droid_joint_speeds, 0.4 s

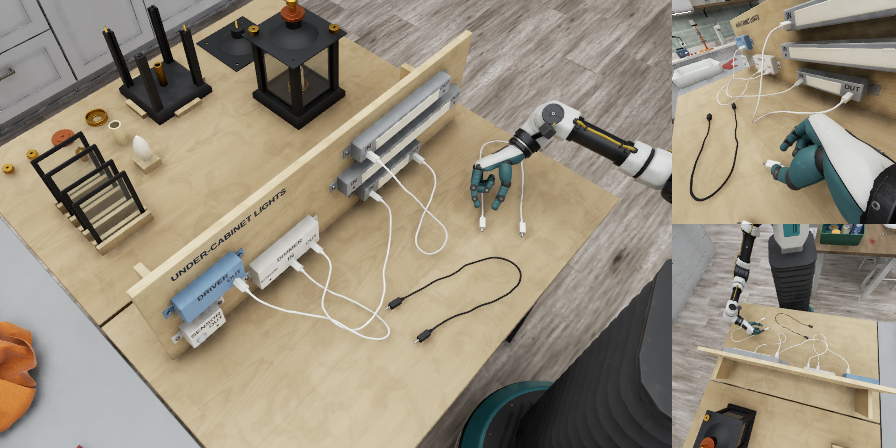R joints 14 32 83 85 -75 -9, 463 -257 49, -23 70 -67, 95 31 0, 12, tips 15 28 125, 15 67 126, 6 43 74, -10 40 66, -22 39 59. Torso joints 428. Base. Camera 409 569 1058, 27 -50 -82, -89 -47 0

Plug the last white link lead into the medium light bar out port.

[-0.11, -0.11, 0.15, -0.31, 0.10, -0.03, 0.88, 0.000, 0.000, 0.000, 0.000, 0.000, 0.000, 0.000, 0.000, 0.000, 0.000, 0.000, 0.000, 0.000, 0.000, 0.000, 0.000, 0.000, 0.000, 0.000]
